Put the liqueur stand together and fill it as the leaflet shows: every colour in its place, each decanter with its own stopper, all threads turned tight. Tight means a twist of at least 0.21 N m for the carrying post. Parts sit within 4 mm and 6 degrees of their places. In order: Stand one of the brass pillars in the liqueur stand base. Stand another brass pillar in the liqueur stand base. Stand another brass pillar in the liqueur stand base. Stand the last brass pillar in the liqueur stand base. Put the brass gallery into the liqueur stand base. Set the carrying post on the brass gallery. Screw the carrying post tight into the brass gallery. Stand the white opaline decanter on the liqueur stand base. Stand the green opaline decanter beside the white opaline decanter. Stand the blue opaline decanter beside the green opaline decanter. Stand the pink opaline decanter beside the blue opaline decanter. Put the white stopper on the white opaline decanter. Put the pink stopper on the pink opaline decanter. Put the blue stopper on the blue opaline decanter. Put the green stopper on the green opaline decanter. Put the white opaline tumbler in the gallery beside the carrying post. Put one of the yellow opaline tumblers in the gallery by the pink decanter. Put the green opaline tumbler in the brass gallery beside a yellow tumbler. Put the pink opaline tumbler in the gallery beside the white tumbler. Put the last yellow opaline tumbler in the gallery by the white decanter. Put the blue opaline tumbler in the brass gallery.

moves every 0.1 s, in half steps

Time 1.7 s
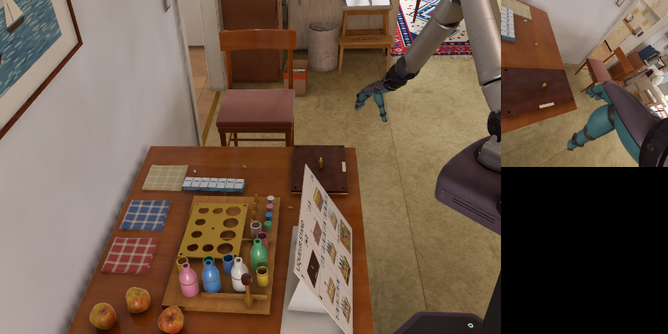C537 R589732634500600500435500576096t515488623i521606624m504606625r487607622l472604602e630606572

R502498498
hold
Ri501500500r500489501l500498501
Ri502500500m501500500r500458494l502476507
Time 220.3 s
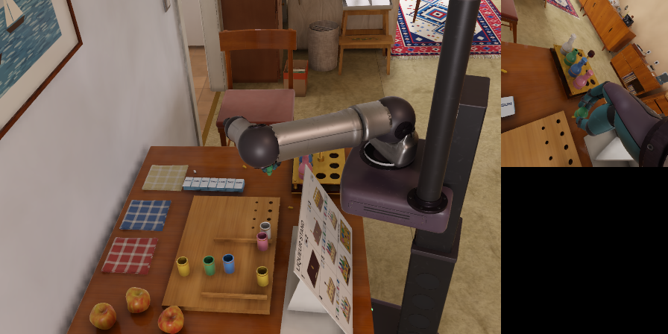C537 R500751591500600500580500560017t515531624i524563625m506563625r490543556l478541551e498661492

R542486626500496500500
R548492624
R557496621502496500500
R563498619e485502609
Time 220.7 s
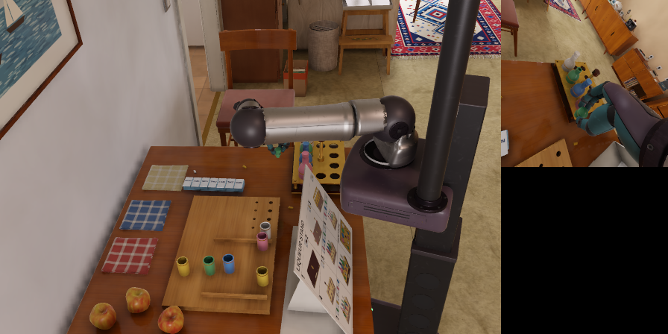C537 R508749613501600500579500562017t515531624i524563625m506563625r490543556l478541551e493661511

R569500616502496502500e491504610
R573500612e497502610
R580502605502496502500e503500609
R580504599502496500500e510498607
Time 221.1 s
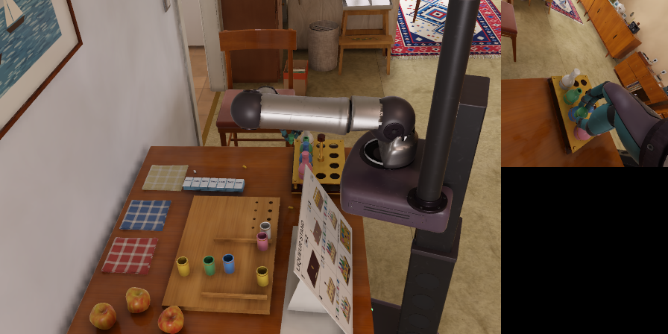C537 R519749630500600500578500563017t515531624i524563625m506563625r490543556l478541551e492661530

R578506584e513498593
R569506572500498500500e515500583
R554514552500498500500e513508563
R539518535
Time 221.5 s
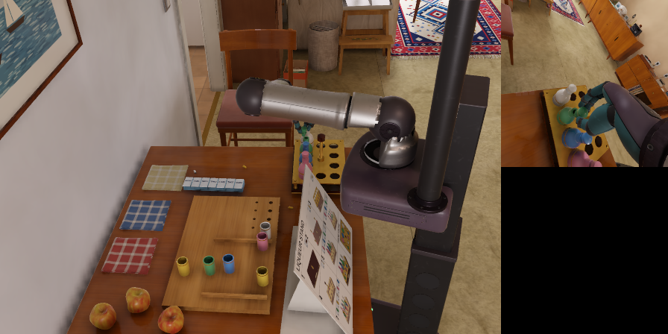C537 R532752644500600500576500565017t515531624i524563625m506563625r490543556l478541551e494660546

R523514518
R511506507
hold
hold
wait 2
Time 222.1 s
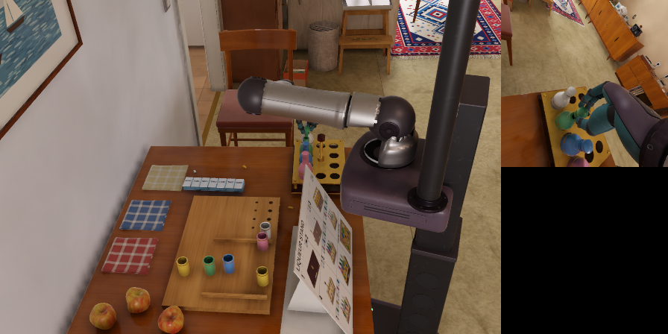C537 R534753646500600500576500565017t515531624i524563625m506563625r490543556l478541551e495661549

hold
hold
R500500498
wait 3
R500502498
R500506498
R500508498
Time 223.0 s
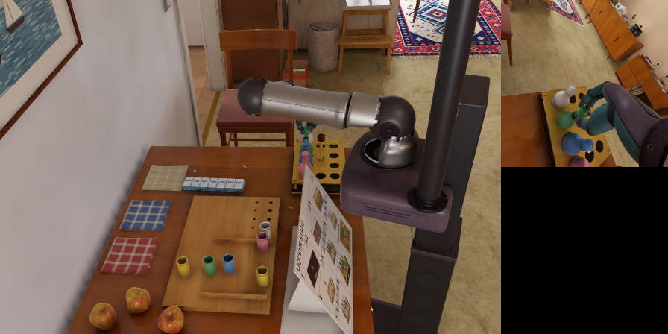C537 R533754646500600500576500565017t515531624i524563625m506563625r490543556l478541551e495662549

R500510498t501509498i499496499m500494498
R502510498
R502510498
R502510500
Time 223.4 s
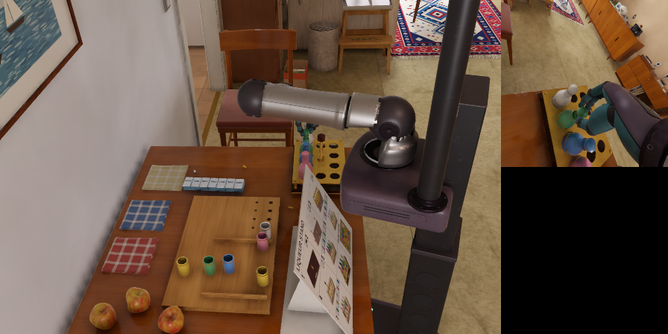C537 R533755645500600500576500565017t515531624i523563625m506563625r490543556l478541551e495663549

R502510500
R502512500
R502512498t500506499i500497499m500497499
R502512498
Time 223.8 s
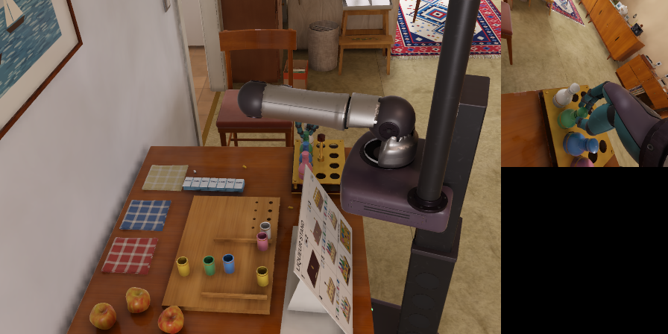C537 R533758645500600500576500565018t515531624i523563625m506563625r490543556l478541551e495665549

R502508498
R502498500t500507498m500496498
hold
R502498500
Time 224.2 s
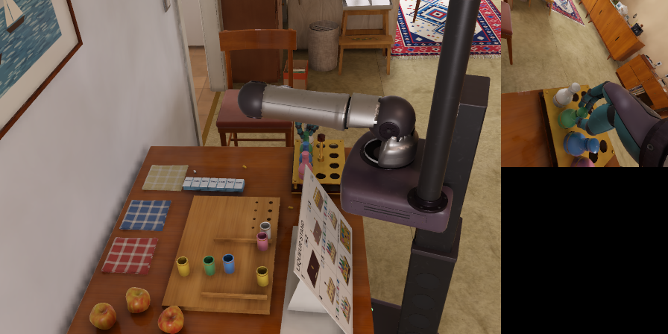C537 R533758645500600500576500565018t515530624i524563625m506563625r490543556l478541551e495665549

hold
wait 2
R500498498
R500496498t500503499i500499499m500498499
R502494498t500499500i500501500m500501500
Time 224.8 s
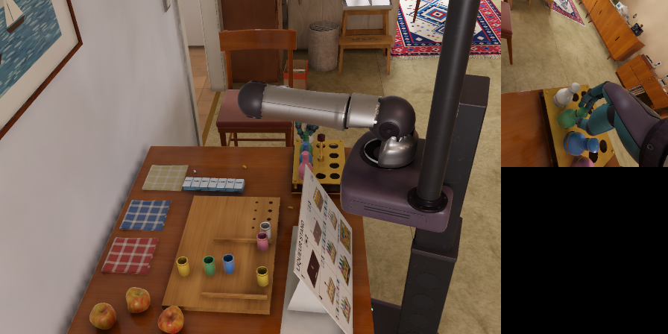C537 R533758645500600500576500565018t515530624i524563625m506563625r490543556l478541551e495665549

R502488498t500497500i500503500m500503500
R499468492t500496500i500505500m500505500
R494448479500502500500t500487500i500513500m500513500r500499502l500499502
R482436448500504500500t500487500i500512500m500513500r500498506l500499503
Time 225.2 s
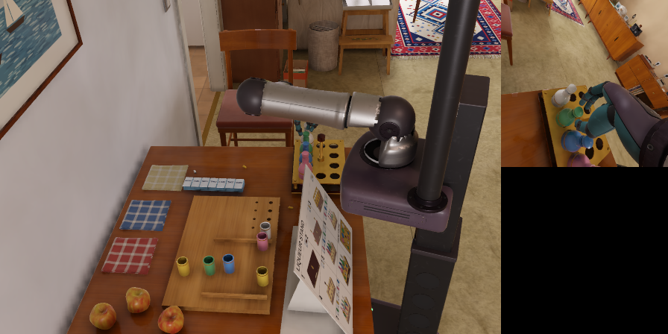C537 R533753644500600500576500565030t515525624i524570625m506569625r490543556l478541551e494661547

R470440419500506500500r500499505l501497504
R460450393500508500500r500499503l501499505
R455464380500510500500i500501500r500500502e490482371
R454476374500510500500r500500502l500500503e497494363
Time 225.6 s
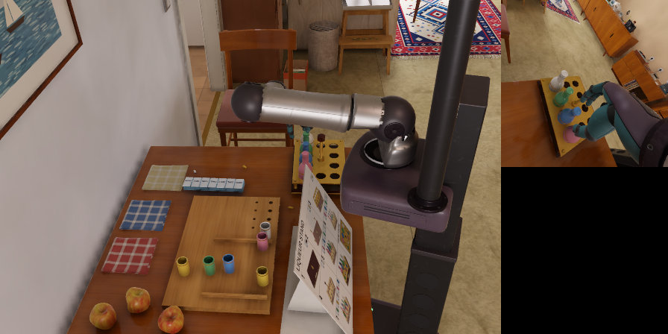C537 R525744625500600501580500560049t515515624i524578625m506579625r490541562l479539557e492655529

R452484372500510500500
R452490372498510500500r500500502l500500502
R452494372498510500500r500500502
R452498372498510500500
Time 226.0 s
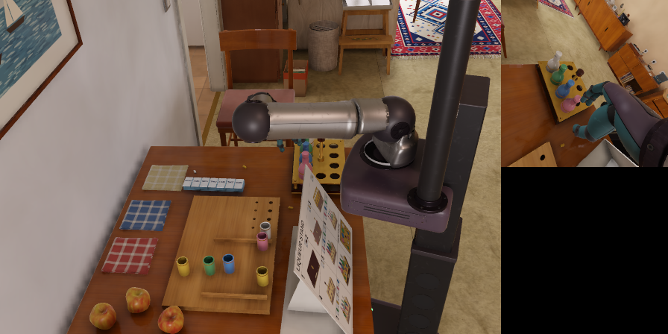C537 R516742602500600501583500556049t515515624i524578625m506579625r490541565l478539559e494654506

R452500372498510500500r500500501e535504382
R452504372498510500500r500499501
R452508374498510500500
R452518374498510500500
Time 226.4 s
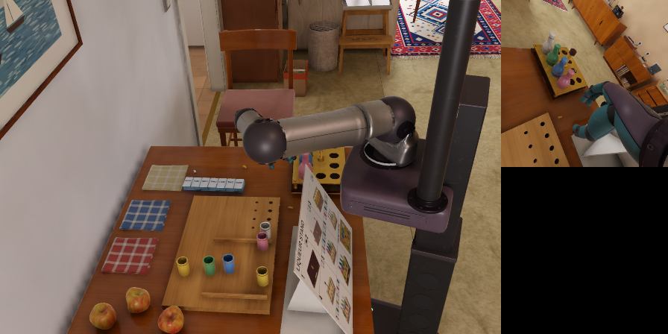C537 R508743580500600501586500551049t515515624i524578625m506579625r490540566l478539560e501654486

R452526376498510500500e544512419
R453538378498510500500e542522429
R455552384498508502500
R462570397498508502500
